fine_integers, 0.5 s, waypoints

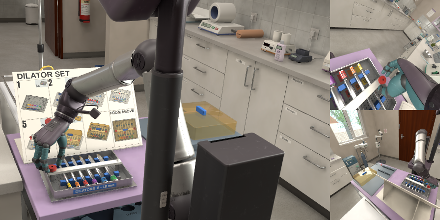R 460 215 61, 1 0 -100, -41 91 -1, 34, tips 15 22 124, 24 72 126, 6 72 125, -10 40 66, -21 39 60. Base. Camera -612 480 679, 80 -47 -36, -48 -87 8
45993,21454,6080,-6562,30619,-50,3431,1481,2236,12435,2418,7152,12576,578,7183,12496,-1021,4046,6629,-2134,3888,5971,0,0,0

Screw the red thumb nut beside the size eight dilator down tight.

46009,21627,5784,-21552,22864,-37,3458,1485,2247,12436,2420,7146,12578,572,7203,12503,-1035,4071,6552,-2099,3879,5971,-1,-31,1
